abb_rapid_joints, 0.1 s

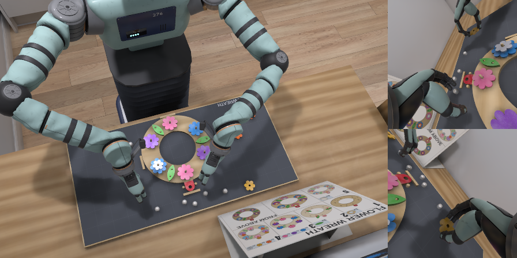R joints 95 59 -101 103 66 -55 93, 573 -167 82, 0 0 -100, 99 13 0, 27, tips 12 17 104, 20 56 106, 5 56 105. L joints 69 42 -59 90 78 -66 39, 578 61 82, 0 -1 -100, -76 65 0, 45, tips 13 -10 105, 20 -68 106, 5 -68 105. Torso joints 227. Base. Camera 848 -120 1128, -38 17 -91, 30 95 5
T_ROB_R: MoveAbsJ [94.8,59.1,-100.5,102.6,66.0,-55.1,93.0], vmax, fine, tool0;
T_ROB_R: g_MoveTo 26.6;
T_ROB_R: Set_thumb [12.2,16.6,104.5];
T_ROB_R: Set_index [20.2,55.5,105.5];
T_ROB_R: Set_middle [5.4,56.0,105.0];
T_ROB_L: MoveAbsJ [69.0,42.3,-58.6,90.3,77.7,-66.4,39.4], vmax, fine, tool0;
T_ROB_L: g_MoveTo 45.3;
T_ROB_L: Set_thumb [12.6,-10.3,104.5];
T_ROB_L: Set_index [20.3,-68.4,105.7];
T_ROB_L: Set_middle [5.3,-68.1,105.4];
Set_torso [226.5];
Set_base [0.0,0.0,0.0];

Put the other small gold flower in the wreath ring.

T_ROB_R: MoveAbsJ [96.0,51.2,-99.4,102.3,67.3,-63.6,103.8], vmax, fine, tool0;
T_ROB_R: g_MoveTo 12.1;
T_ROB_R: Set_thumb [14.0,34.2,100.2];
T_ROB_R: Set_index [18.9,46.6,103.1];
T_ROB_R: Set_middle [5.0,48.2,102.2];
T_ROB_L: MoveAbsJ [68.0,45.6,-57.1,86.8,78.4,-65.2,38.2], vmax, fine, tool0;
T_ROB_L: g_MoveTo 45.4;
T_ROB_L: Set_thumb [12.6,-9.6,104.5];
T_ROB_L: Set_index [20.3,-68.6,105.7];
T_ROB_L: Set_middle [5.2,-67.7,105.4];
Set_base [0.0,-0.1,0.0];
